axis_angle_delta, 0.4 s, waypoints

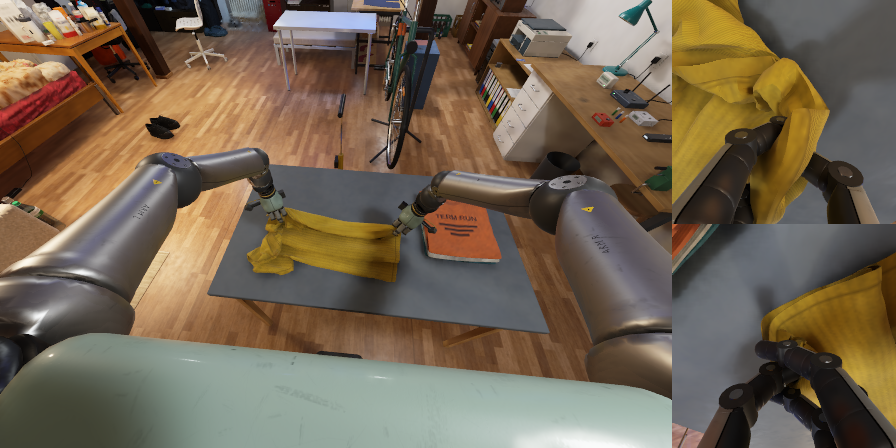R 655 -196 82, 13 23 -96, -85 52 1, 0, tips 0 8 140, 23 -15 138, 0 22 152, -23 -14 139. L 666 284 89, 5 -7 -100, 89 46 1, 0, tips 0 1 141, 23 14 139, 0 -14 151, -23 13 140. Base. Head 5 55. Camera 129 7 836, 57 5 -82, 9 -100 0

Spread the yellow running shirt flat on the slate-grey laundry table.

right position: -0.1 0.0 0.1; thumb: 0.0 1.6 -1.4; index: 0.0 0.0 0.0; middle: 0.0 -3.6 -1.5; ring: 0.0 0.0 0.0
left position: -0.1 0.0 0.1; thumb: 0.0 -2.0 -1.4; index: 0.0 0.0 0.0; middle: 0.0 3.1 -1.4; ring: 0.0 0.1 -0.2
base: 1.1 0.0 0.0
